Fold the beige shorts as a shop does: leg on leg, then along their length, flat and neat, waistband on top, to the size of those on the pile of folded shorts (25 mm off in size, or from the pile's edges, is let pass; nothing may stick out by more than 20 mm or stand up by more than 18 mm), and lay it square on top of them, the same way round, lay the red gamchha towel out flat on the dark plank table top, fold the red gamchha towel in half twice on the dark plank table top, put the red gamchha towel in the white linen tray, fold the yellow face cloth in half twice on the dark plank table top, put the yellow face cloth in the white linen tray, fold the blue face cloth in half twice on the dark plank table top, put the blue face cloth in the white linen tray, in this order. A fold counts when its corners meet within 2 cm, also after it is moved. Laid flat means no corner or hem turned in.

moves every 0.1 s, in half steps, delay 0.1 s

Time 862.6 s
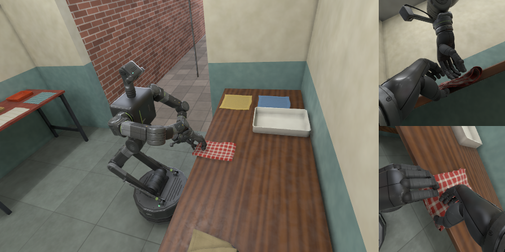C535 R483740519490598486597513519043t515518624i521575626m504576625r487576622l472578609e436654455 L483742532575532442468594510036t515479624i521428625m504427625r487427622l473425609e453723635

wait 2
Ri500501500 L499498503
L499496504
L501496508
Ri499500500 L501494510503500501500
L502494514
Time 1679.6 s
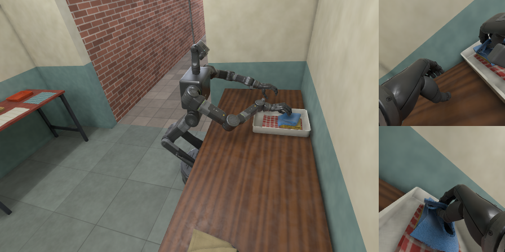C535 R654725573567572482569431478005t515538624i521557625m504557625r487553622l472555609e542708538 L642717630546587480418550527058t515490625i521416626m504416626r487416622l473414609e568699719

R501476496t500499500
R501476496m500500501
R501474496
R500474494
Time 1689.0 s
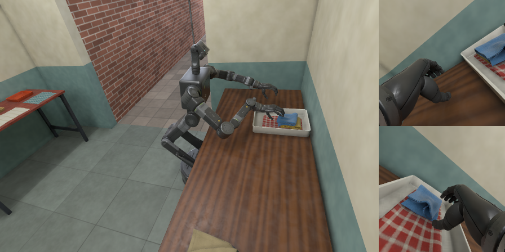C535 R632723565556582486578443475068t515506624i521588625m504588625r487589622l473588609e531710521 L642717631546587480418550527058t515490625i521416626m504416626r487416622l473414609e568699719

hold
R501500502
R504500505
R507502510
R510502512
R512504513
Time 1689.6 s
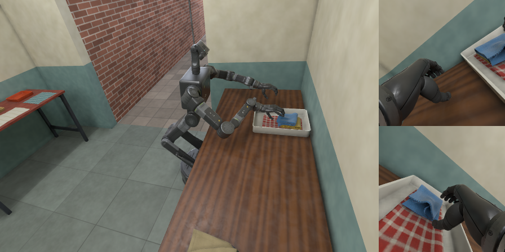C535 R633724566556582486578443475068t515506624i521588625m504588625r487589622l473588609e532710522 L642717630546587480418550527058t515490625i521416626m504416626r487416622l473414609e568699719

R513502508
R512500505
R513500502
R512498498
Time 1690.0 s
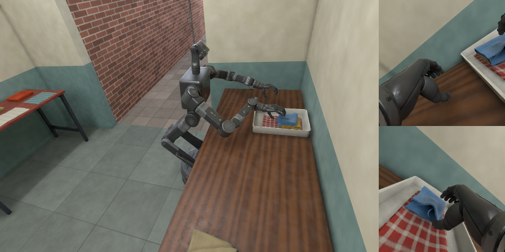C535 R636725568556582486578443475068t515506624i521588625m504588625r487589622l473588609e534710525 L642717631546587480418550527058t515490625i521416626m504416626r487416622l473414609e568699719

R511498496e509490503
R513496494
R513498494
R515498493
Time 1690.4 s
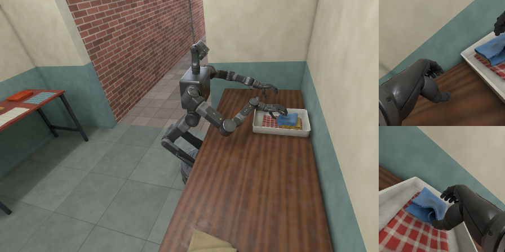C535 R639725568556582486578442475068t515506624i521588625m504588625r487589622l473588609e535708526 L642717630546587480418550527058t515490625i521416626m504416626r487416622l473414609e568699719

R515496493
R517496493
R517498493
R515498493
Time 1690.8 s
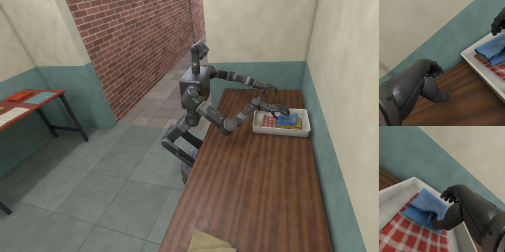C535 R642725567556582486578443475068t515506624i521588625m504588625r487589622l473588609e536708527 L642717630546587480418550527058t515490625i521416626m504416626r487416622l473414609e568699719

R509498495
R503498497
hold
hold
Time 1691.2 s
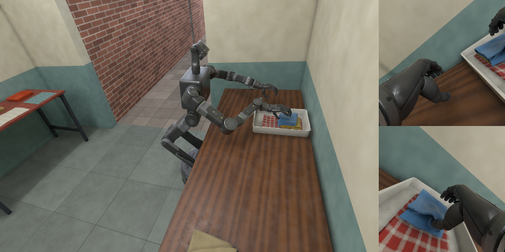C535 R645725566556582486578443475068t515506624i521588625m504588625r487589622l473588609e538707528 L642717630546587480418550527058t515490625i521416626m504416626r487416622l473414609e568699719

R494498500
R490498501
R484498503
R480496504
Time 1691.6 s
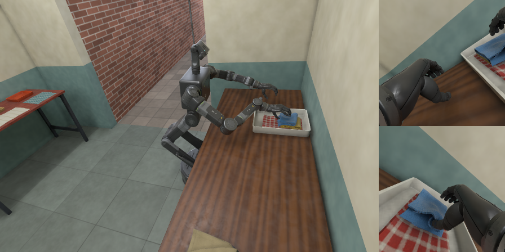C535 R644725566556582486578443475068t515506624i521588625m504588625r487589622l473588609e537707527 L642717630546587480418550527058t515490625i521416626m504416626r487416622l473414609e568699719

R478496505
R478496505
R480498504
R480498504
